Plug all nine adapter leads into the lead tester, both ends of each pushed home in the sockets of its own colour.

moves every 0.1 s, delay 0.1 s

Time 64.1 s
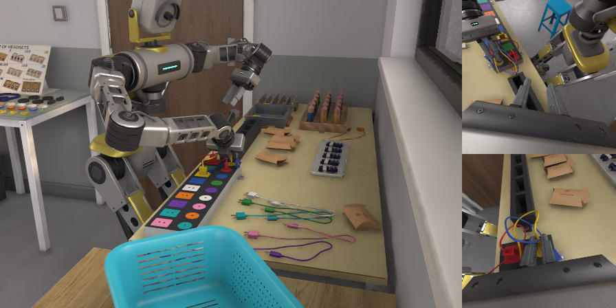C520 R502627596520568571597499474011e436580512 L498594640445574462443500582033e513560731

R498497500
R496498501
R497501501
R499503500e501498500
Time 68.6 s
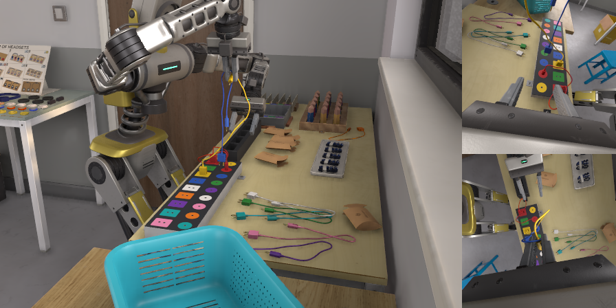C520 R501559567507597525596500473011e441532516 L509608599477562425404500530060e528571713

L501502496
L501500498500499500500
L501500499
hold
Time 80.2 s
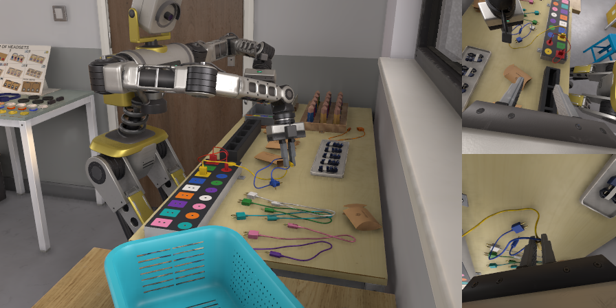C520 R547629575513593466593500536011e481558555 L522594641483574435403500526060e499555740

R504525506496496498500
R501518503498498499500
R500512502499498499500
R500506500499499499500
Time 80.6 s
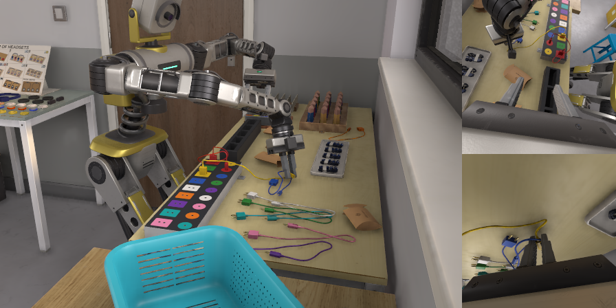C520 R548639577517591462591500541011e482564561 L522594641483574435403500526060e499555740

R500502500
hold
hold
hold
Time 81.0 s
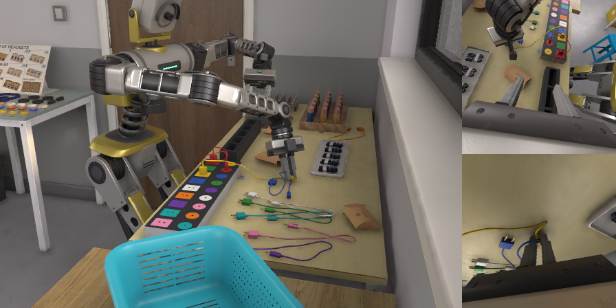C520 R548640577518590461591500542011e482565561 L522594641483574435403500526060e499555740

R500500500500500500518
hold
hold
hold
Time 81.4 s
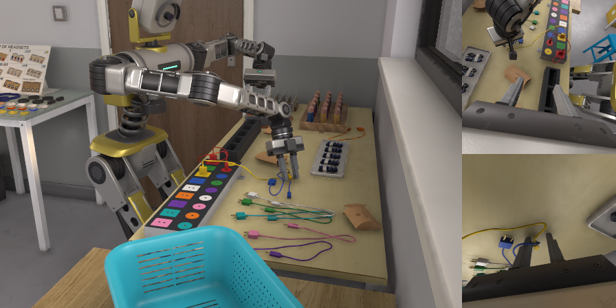C520 R548640577518590461591500542029e482565561 L522594641483574435403500526060e499555740

hold
R500496501502500501500
R499491502504500502500
R498484503506500503500
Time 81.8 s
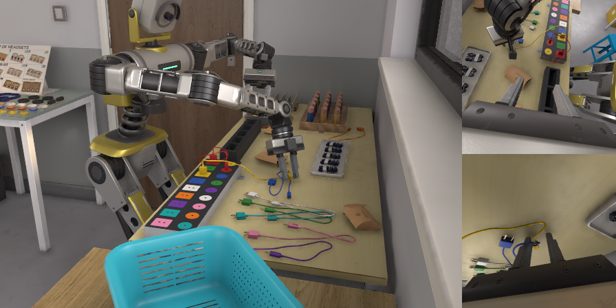C520 R548639578517591463591500542029e482565561 L522594641483574435403500526060e499555740

R498480504509500504500
R498478505510500504500
R498481504509500504500
R499485503506500503500
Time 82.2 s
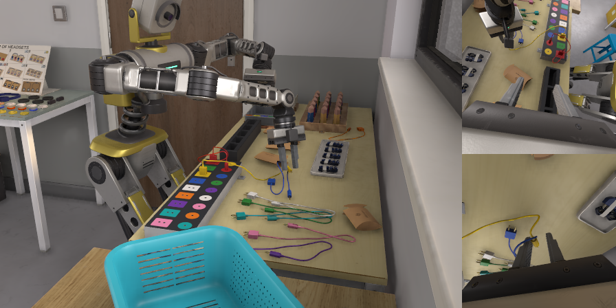C520 R547631579512596475591499542029e481561557 L522594641483574435403500526060e499555740

R499490501504500502500
R499495501
R500498501501500501500
hold
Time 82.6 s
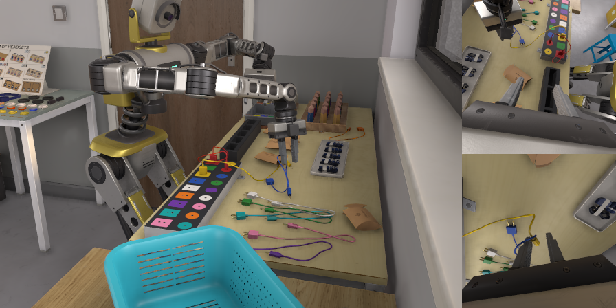C520 R547627580510598480591500542029e481559555 L522594641483574435403500526060e499555740

hold
hold
hold
hold
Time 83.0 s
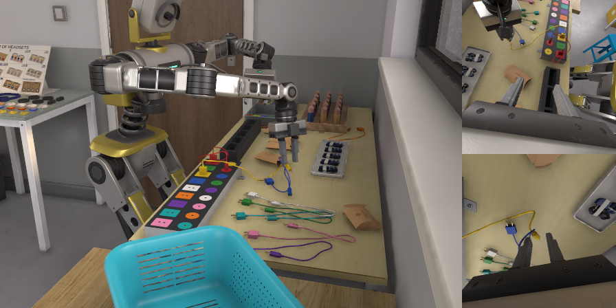C520 R547627580509598480591500542029e481559556 L522594641483574435403500526060e499555740

hold
hold
hold
hold
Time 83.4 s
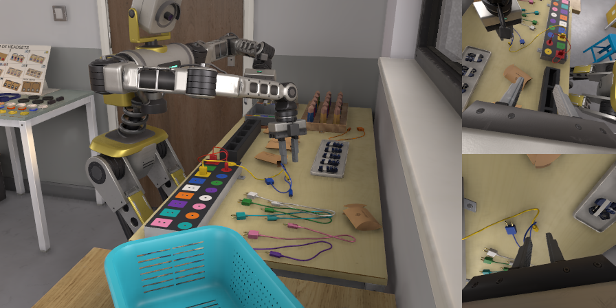C520 R547627580509598480591500542029e481559556 L522594641483574435403500526060e499555740

hold
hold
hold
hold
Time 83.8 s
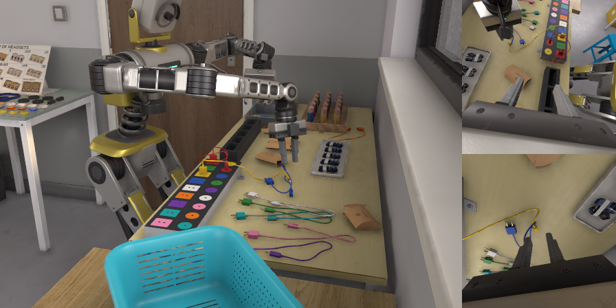C520 R547627580509598480591500542029e481559556 L522594641483574435403500526060e499555740

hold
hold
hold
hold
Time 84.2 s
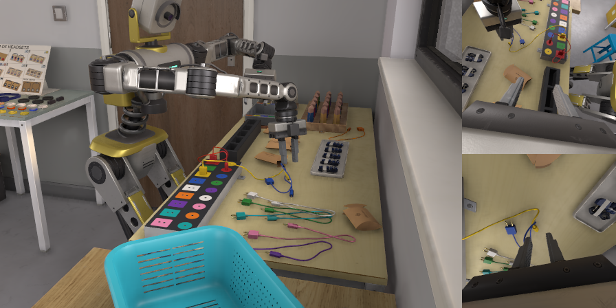C520 R547627580509598480591500542029e481559556 L522594641483574435403500526060e499555740

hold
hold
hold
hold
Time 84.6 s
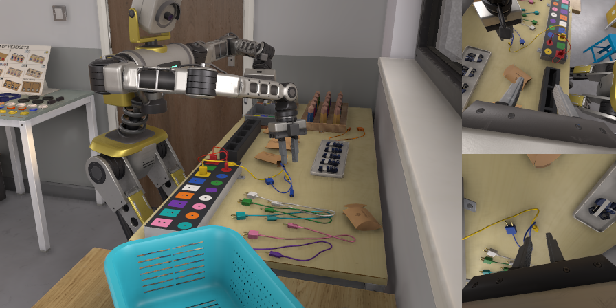C520 R547627580509598480591500542029e481559556 L522594641483574435403500526060e499555740

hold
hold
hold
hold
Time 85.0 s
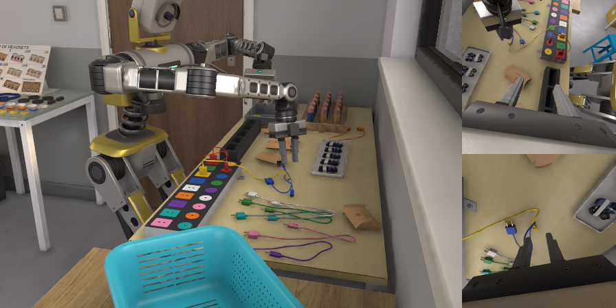C520 R547627580509598480591500542029e481559556 L522594641483574435403500526060e499555740

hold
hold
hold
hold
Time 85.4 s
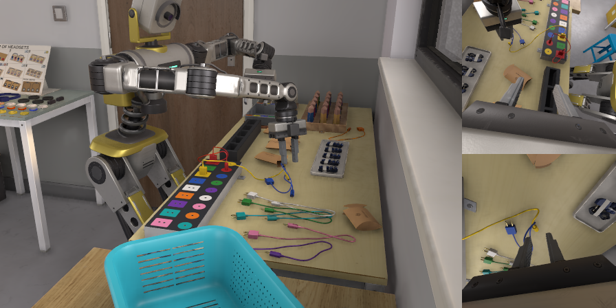C520 R547627580509598480591500542029e481559556 L522594641483574435403500526060e499555740

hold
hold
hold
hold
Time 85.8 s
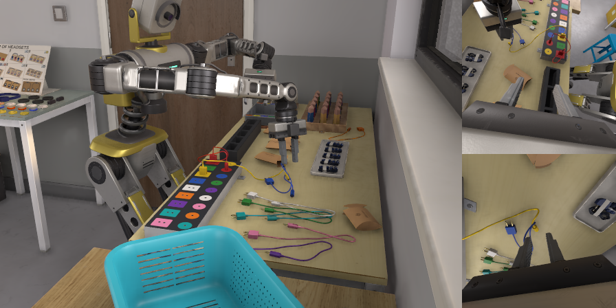C520 R547627580509598480591500542029e481559556 L522594641483574435403500526060e499555740

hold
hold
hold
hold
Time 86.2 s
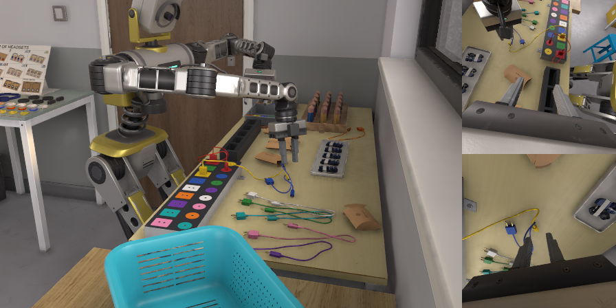C520 R547627580509598480591500542029e481559556 L522594641483574435403500526060e499555740

R500499500
R500492499
R499484498
R498480492
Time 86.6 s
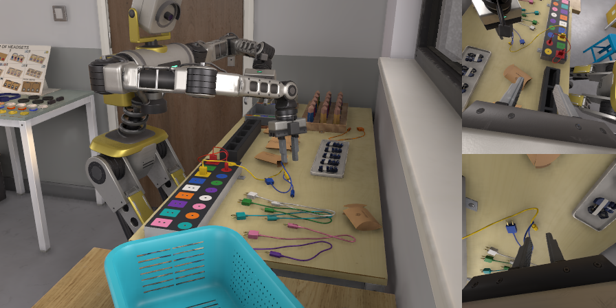C520 R547625580509598480591500542029e481558555 L522594641483574435403500526060e499555740

R496481487
R496488486
R497496489
R499500494
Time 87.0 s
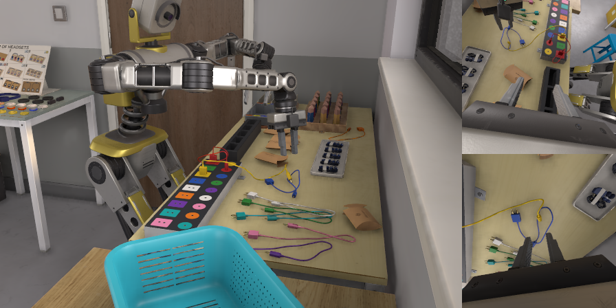C520 R545618575509598480591500542029e479554551 L522594641483574435403500526060e499555740

hold
hold
B500500499
B499500492
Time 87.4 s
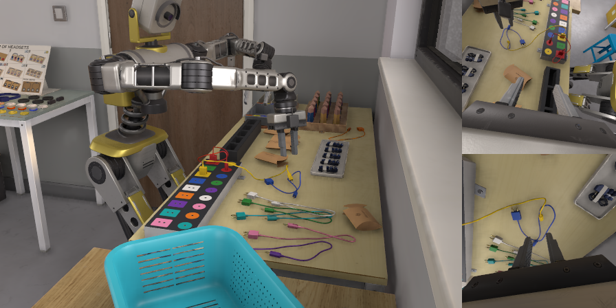C520 R545618574509598480591500542029e478554550 L522594641483574435403500526060e499555740

B496500480
R499500499 B494500465
B492500451
R499500498 L500500499 B490501440
